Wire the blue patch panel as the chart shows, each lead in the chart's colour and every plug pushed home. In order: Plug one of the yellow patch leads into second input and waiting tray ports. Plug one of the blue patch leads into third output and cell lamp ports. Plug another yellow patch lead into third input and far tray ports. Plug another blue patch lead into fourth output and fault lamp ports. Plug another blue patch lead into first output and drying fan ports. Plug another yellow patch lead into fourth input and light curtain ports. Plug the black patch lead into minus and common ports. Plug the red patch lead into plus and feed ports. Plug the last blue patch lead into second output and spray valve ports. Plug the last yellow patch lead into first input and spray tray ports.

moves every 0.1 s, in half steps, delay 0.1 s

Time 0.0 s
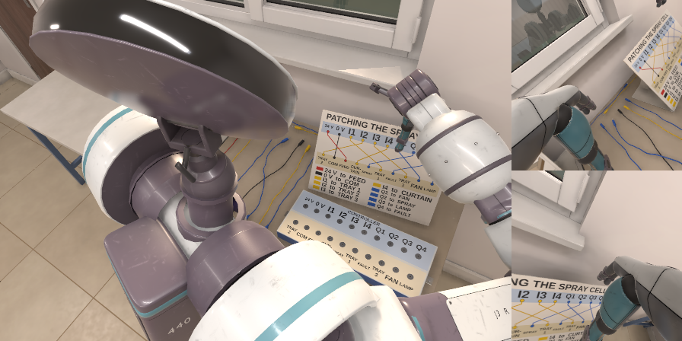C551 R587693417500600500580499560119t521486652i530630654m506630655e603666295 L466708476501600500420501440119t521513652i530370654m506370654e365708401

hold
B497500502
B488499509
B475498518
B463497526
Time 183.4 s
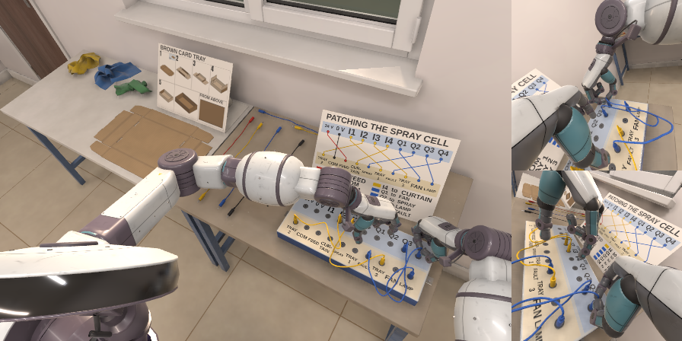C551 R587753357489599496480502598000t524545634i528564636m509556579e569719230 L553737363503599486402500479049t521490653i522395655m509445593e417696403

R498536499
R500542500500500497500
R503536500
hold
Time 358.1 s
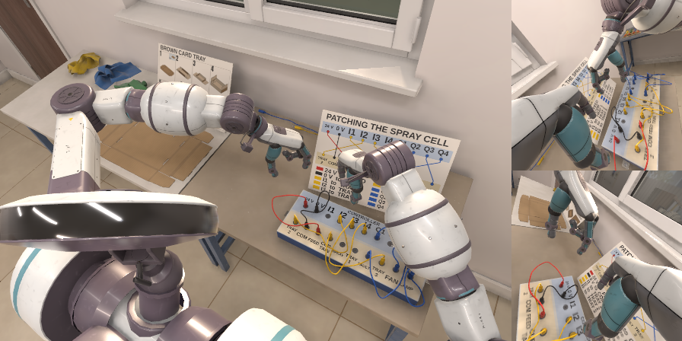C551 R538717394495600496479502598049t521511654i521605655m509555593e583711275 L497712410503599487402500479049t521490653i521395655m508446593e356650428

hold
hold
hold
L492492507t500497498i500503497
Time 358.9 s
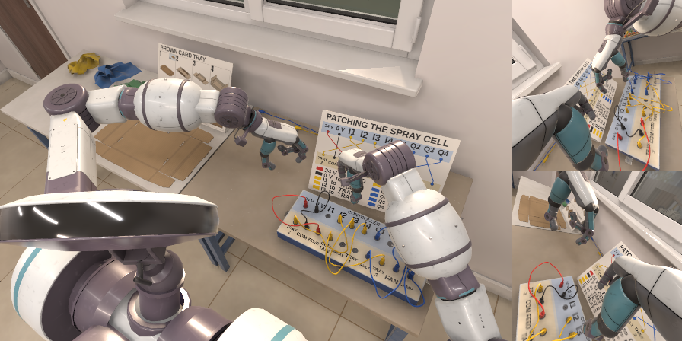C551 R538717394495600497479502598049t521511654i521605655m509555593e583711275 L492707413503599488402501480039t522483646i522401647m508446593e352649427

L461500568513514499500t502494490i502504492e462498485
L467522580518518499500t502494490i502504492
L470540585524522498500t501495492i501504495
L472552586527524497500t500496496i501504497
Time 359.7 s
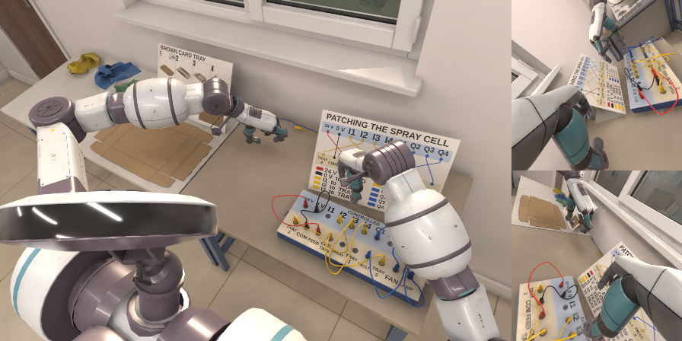C551 R538717394495600497479502598049t521511654i521605655m509555593e583711275 L479720449508598518401506511024t524474633i525413635m508446593e339654422

L474550587528524496500t500495500i500505500
L478554585525522496500i500505500
L486550584522520496500t500497500i500505500
L499550579518516499500t500497500i500505500
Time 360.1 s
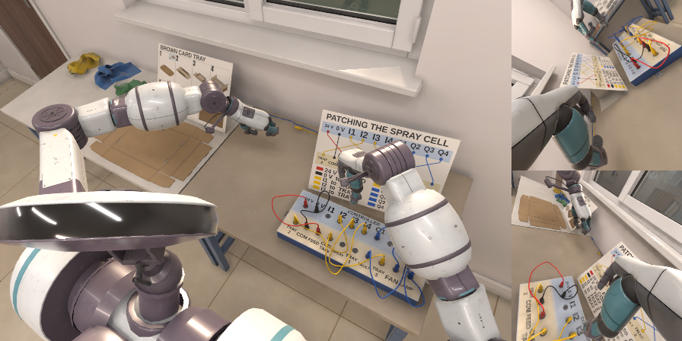C551 R538717394495600497479502598049t521511654i521605655m509555593e583711275 L475732471517592535405506531015t524468633i526420635m508446593e339661422

L513550574516512499500t500497500i500505500
L527548569513510499500t500496500i501505500e549526518
L536546566511508498500t500496500i501505500e559526521
L542546565508506499500t500496500i501505500
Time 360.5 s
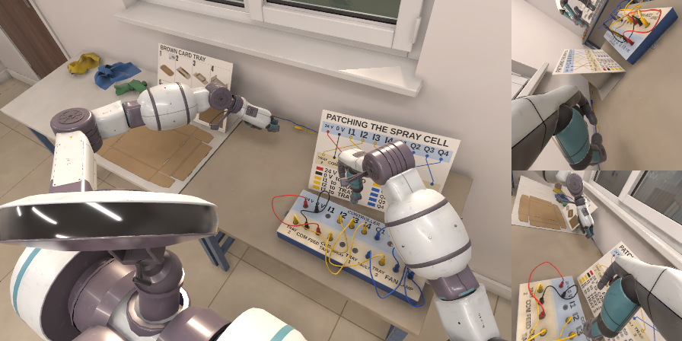C551 R538717394495600497479502598049t521511654i521605655m509555593e583711275 L479741484521589541408504539008t524464634i527425635m508446593e346667424

L543548563508506499500t500496500i500505500
L541548562508506499500t500496500i500505500
L540546564508504499500t500496500i500505500e572538513
L542546565508504499500t500495500i501505500e577536509
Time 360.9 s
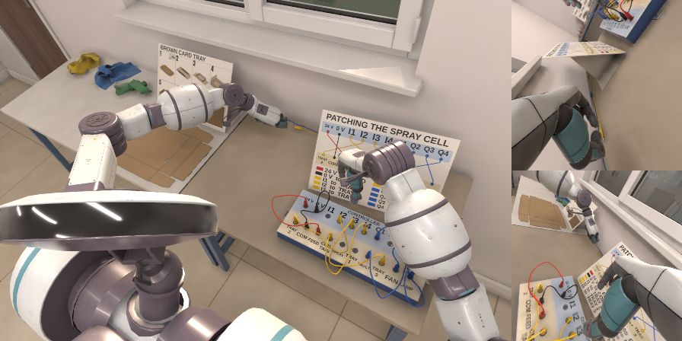C551 R538717394495600497479502598049t521511654i521605655m509555593e583711275 L488751499524586544410503543001t524460634i527431635m508446593e360676428

L541544562508506499500t500495500
L537540554507506500500t500495500
L532534548507504500500t500495500
L524524535t500495499
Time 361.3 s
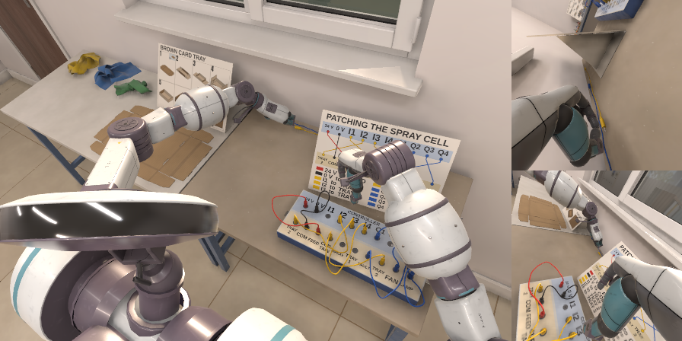C551 R538717394495600497479502598049t521511654i521605655m509555593e583711275 L497761513527584548412501548000t524453634i528435636m508446593e381686429

L515514521504500501500t500499499
L507506510t500498499i500502499m500500498
Lt500498499m500500496
hold
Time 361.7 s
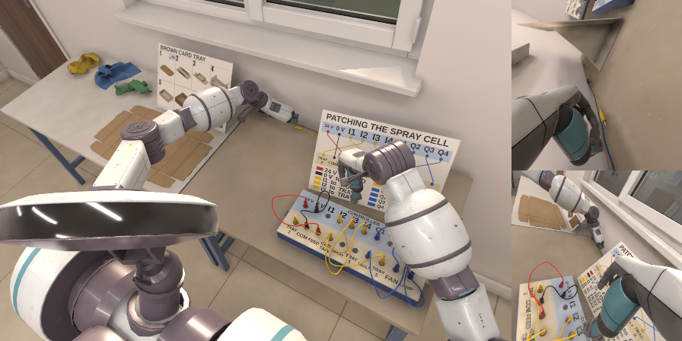C551 R538717394495600497479502598049t521511654i521605655m509555593e583711275 L499763516527583549412500548000t524452634i528435636m508446591e386688428

Lm500500496
Lm500500497
Lm500500497
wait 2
L505504506
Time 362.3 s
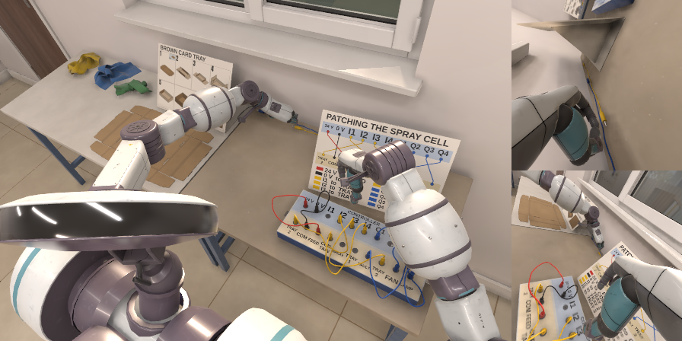C551 R538717394495600497479502598049t521511654i521605655m509555593e583711275 L499763516527583549412500548000t524452634i528435636m508446586e386688429

L511508515
L517514525
L522518531
L522520531
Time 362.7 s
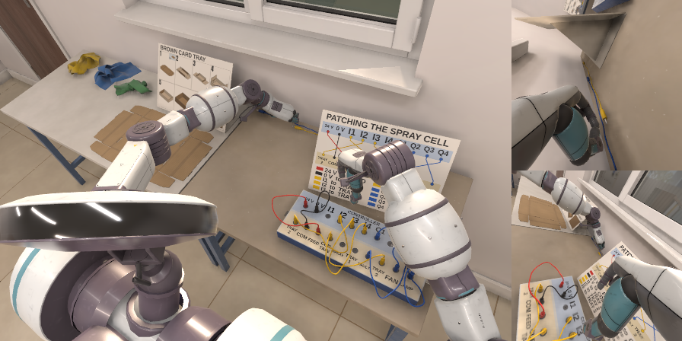C551 R538717394495600497479502598049t521511654i521605655m509555593e583711275 L501764519527583549412500548000t524452634i528435636m508446586e392690428

L520520527
L513522519
L507526510
L502524504
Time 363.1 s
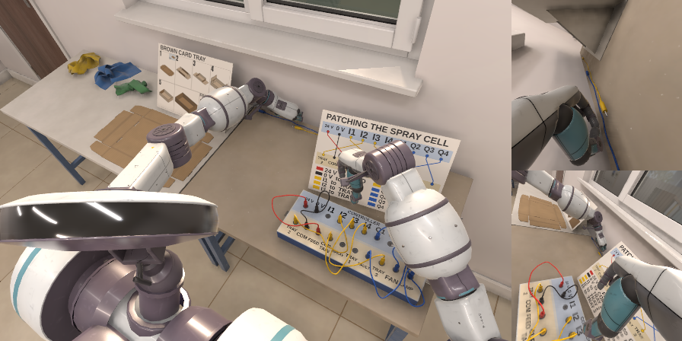C551 R538717394495600497479502598049t521511654i521605655m509555593e583711275 L505769525527583549412500548000t524452634i528435636m508446586e409693425

L502520501
L500514500
L500512500t501496498i501504498m500500499
Lm500500497
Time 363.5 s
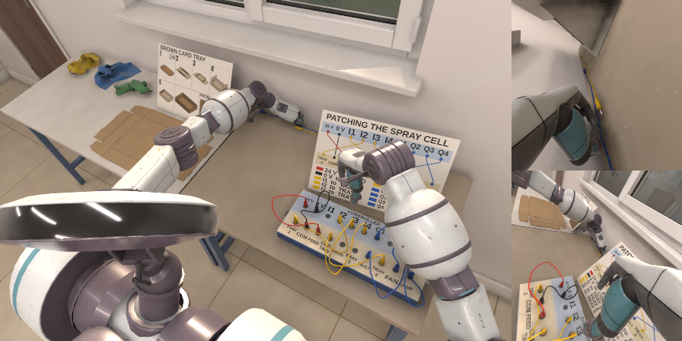C551 R538717394495600497479502598049t521511654i521605655m509555593e583711275 L505772525527583549412500548000t524452634i528436635m508446586e411694425

Lm500500496
L497512500m500500496
Lm500499497
Lm500499497
